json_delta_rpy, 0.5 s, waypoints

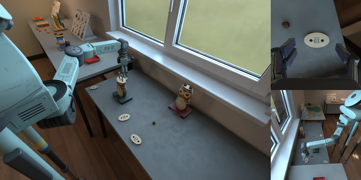R 816 273 63, -1 -1 -100, 57 82 -1, 95. Base. Camera 186 -438 697, 55 51 -66, 68 -73 1

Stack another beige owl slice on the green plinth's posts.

{"arm": {"position": {"x": 2.7, "y": 0.4, "z": -38.4}, "rotation": {"roll": 0.2, "pitch": -0.3, "yaw": -0.2}}, "base": {"forward": 0.0, "left": 0.2, "turn_left": 0.0}}
